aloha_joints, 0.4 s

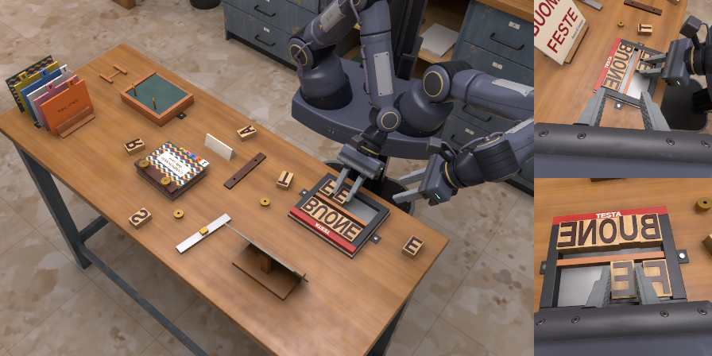R joints -68 53 -22 111 109 -37 128, 440 45 41, 67 -18 -72, -27 -96 0, 31. L joints 49 52 86 77 146 -85 -62, 512 189 217, 0 -66 -75, -100 0 0, 46. Torso joints 494. Base. Camera 1305 212 1143, -58 -26 -77, -41 91 0
[0.858, 0.916, 1.506, 1.339, 2.551, -1.482, -1.084, 0.41, -1.182, 0.928, -0.382, 1.943, 1.907, -0.645, 2.229, 0.28, 0.494, 0.000, 0.000, 0.000]

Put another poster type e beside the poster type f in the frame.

[0.857, 0.916, 1.506, 1.339, 2.551, -1.482, -1.084, 0.41, -1.184, 0.938, -0.387, 1.951, 1.894, -0.634, 2.252, 0.42, 0.494, 0.000, 0.000, 0.000]
